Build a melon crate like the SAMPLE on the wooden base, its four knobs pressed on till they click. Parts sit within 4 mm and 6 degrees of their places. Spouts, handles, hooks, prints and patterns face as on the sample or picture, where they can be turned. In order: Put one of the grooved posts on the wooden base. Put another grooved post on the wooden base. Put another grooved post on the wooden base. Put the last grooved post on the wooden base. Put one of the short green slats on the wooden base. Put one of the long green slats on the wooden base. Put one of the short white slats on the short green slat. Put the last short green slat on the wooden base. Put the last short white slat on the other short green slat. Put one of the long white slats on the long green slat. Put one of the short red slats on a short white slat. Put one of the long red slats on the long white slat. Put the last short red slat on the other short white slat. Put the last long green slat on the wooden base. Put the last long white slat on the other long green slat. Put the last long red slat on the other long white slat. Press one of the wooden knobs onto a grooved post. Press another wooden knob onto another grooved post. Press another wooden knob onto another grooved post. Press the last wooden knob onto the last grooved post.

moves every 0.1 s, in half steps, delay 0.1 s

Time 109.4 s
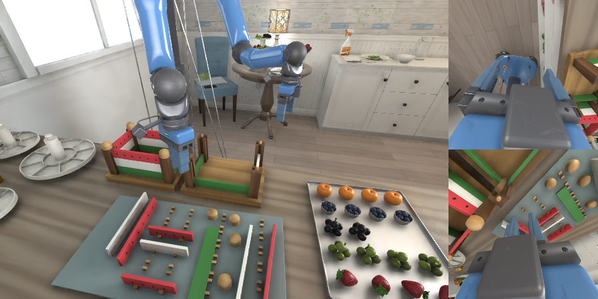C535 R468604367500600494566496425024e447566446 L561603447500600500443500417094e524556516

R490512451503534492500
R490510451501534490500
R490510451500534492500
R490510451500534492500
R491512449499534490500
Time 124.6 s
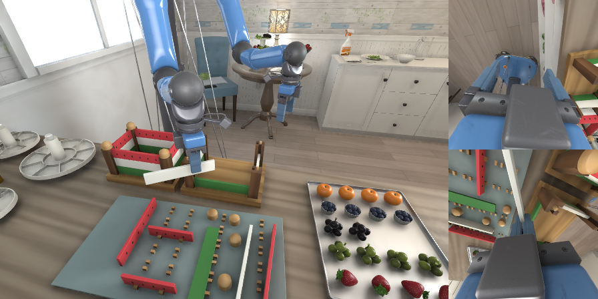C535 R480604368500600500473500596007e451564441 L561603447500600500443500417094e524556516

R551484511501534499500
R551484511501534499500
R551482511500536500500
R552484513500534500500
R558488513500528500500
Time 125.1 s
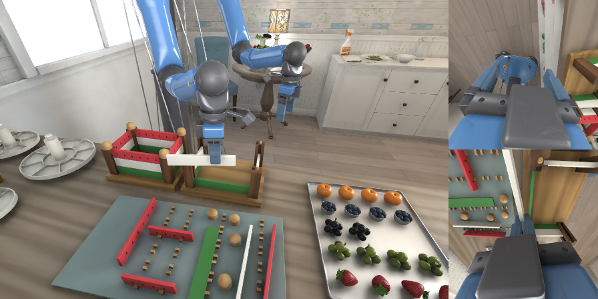C535 R495600372500600500507500600007e457563439 L561603447500600500443500417094e524556516

R558496513499522499500
R540510508499512499500
R518516504500504500500
R504512501
hold
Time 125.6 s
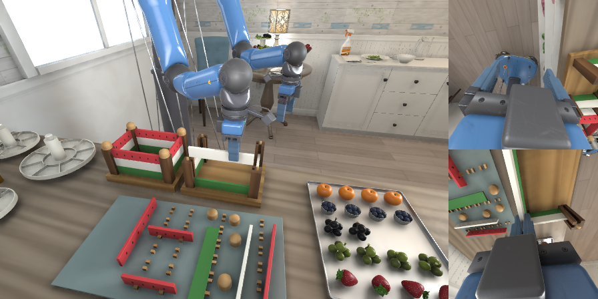C535 R507601374500600499524501597007e462561438 L562603447500600500443500417094e524556516

hold
hold
R501504499501500499500
R503508497
R501510499
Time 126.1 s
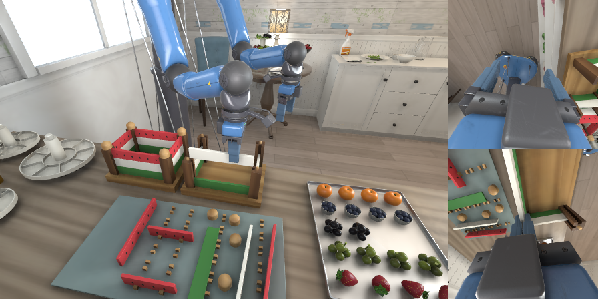C535 R507602374501600500524500597007e462561438 L561603447500600500443500417094e524556516

R500510500
R499512501
R499512501
R500508500
hold
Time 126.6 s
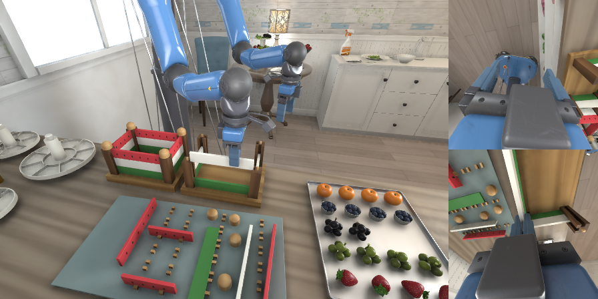C535 R507605374501600500524500597007e462562438 L561603447500600500443500417094e524556516

hold
R500512500
R499528501
R499542501
R499550501
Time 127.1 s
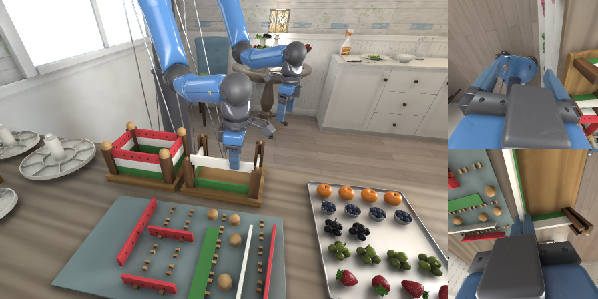C535 R507608374501600500524500597007e461562439 L562603447500600500443500417094e524556516

R500550500
R500544500
R500530500
R499518501500500500513
R500508500
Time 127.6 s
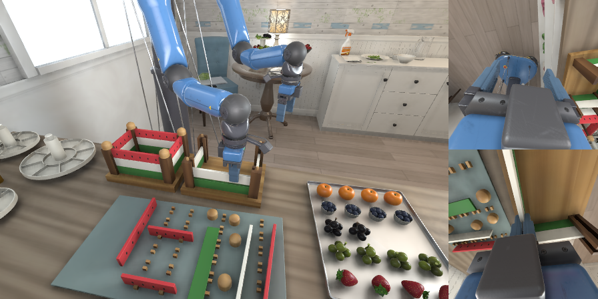C535 R507621374501600500524500597007e461562439 L562603447500600500443500417094e524556516

hold
R500498500
hold
hold
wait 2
R500480500
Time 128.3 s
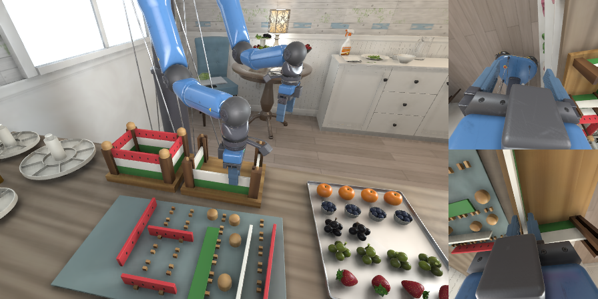C535 R507622374501600500524500597020e461562439 L562603447500600500443500417094e524556516

R496462499
R486456489
R472460477500498500504
R452476460
R435494446500498500500
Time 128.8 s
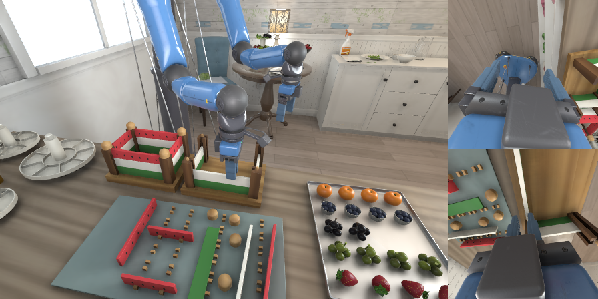C535 R504613371501600500523500597020e460562438 L562603447500600500443500417094e524556516

R425506439500498500500
R421512435500498500500
R421518435500498500500
R422518436499496501500
R421518438
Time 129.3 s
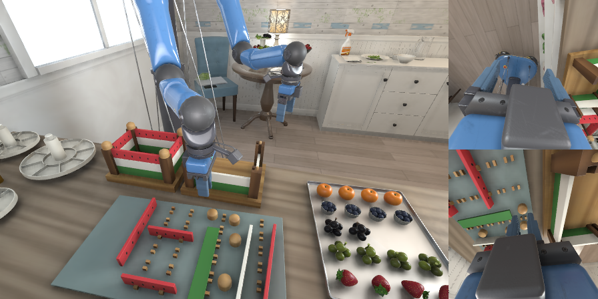C535 R484615354501600501522499598023e455559429 L561603447500600500443500417094e524556516

R424518438
R435518446500498500500
R449518458
R467518473
R484518487
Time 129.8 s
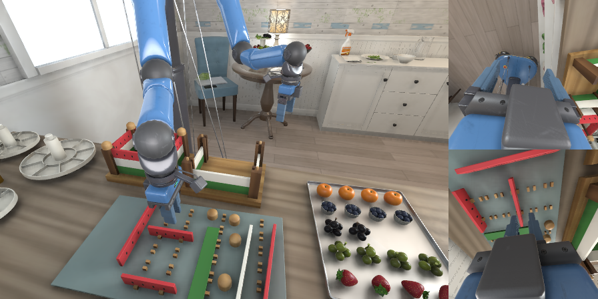C535 R465620339501600501519499598024e450552416 L561603447500600500443500417094e524556516

hold
R500500500
hold
hold
R499516501
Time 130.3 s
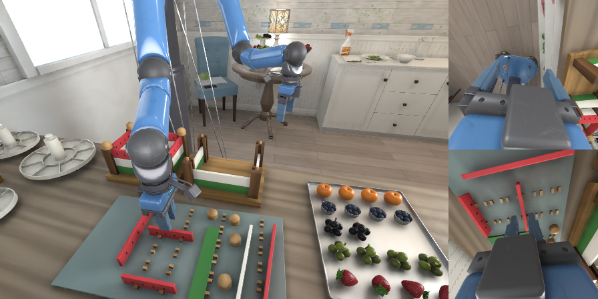C535 R463623337501600500519499598024e449551415 L562603447500600500443500417094e524556516

R500532503499500501500
R501542501
R500546500
R500538500
R500524500
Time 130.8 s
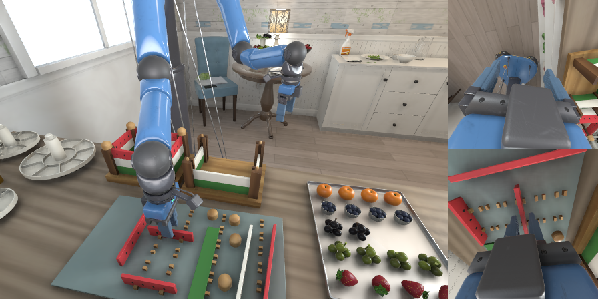C535 R463632337500600500519500598024e450549413 L561603447500600500443500417094e524556516

R500510500497500500500
hold
hold
R500500503500500500476
hold
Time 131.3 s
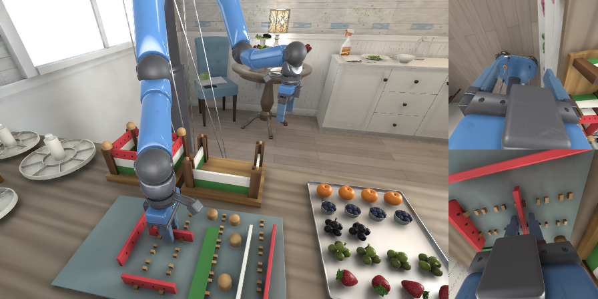C535 R463635337500600499519501598024e450549412 L561603447500600500443500417094e524556516

R500500500
hold
hold
hold
hold
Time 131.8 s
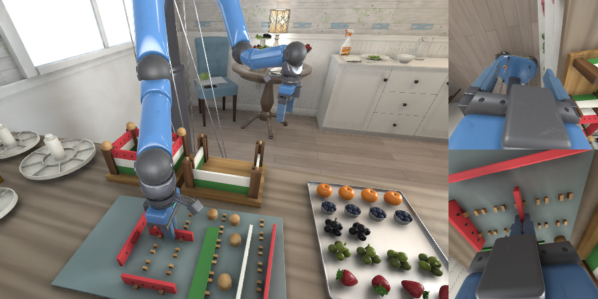C535 R463635337500600499519501598007e450549412 L561603447500600500443500417094e524556516

hold
R501480501
R504460504500498500500
R520448514500490500500
R537446528500480500500
R544454535501472501500
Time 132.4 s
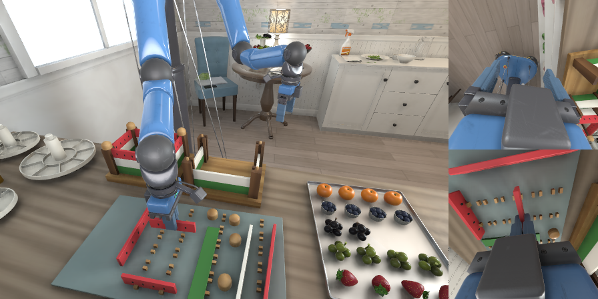C535 R466626339500600499514501599007e450552416 L561603447500600500443500417094e524556516

R545466537501468501500
R547474535501464499500
R547478535501464499500
R547478535500464500500
R547478535500464500500
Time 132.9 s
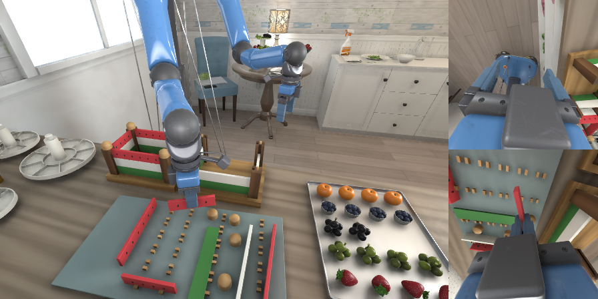C535 R479618349500600499482501598007e453557426 L562603447500600500443500417094e524556516

R545478537500464500500
R547478538501464499500
R548478537501466499500
R547480535501466501500
R545480534501464501500
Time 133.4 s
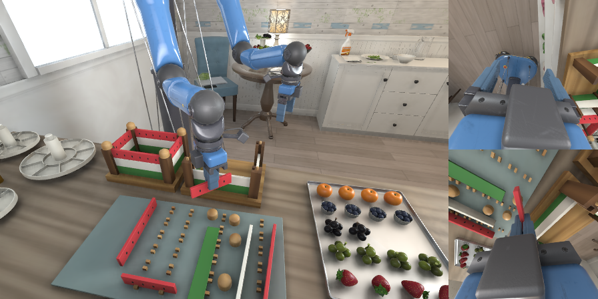C535 R492612360501600499449501586007e457560432 L562603447500600500443500417094e524556516

R547478535500464500500
R547478535500464500500
R545478537501464499500
R545478537501466499500
R547478538500466500500
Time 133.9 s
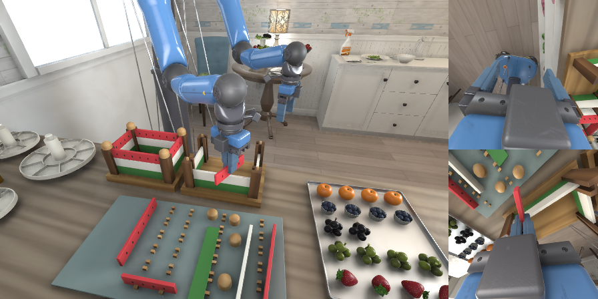C535 R505606370501600500423501563007e461561436 L562603447500600500443500417094e524556516

R547478535500464500500
R547478535501464499500
R548478537501464499500
R550480538500466500500
R551484540500474500500
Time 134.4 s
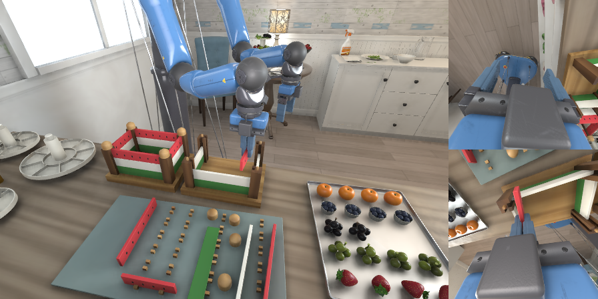C535 R518600380501600500406501533007e466560439 L562603447500600500443500417094e524556516

R551492540500482500500
R535506527500490500500
R514518511
R503514503
R500504500
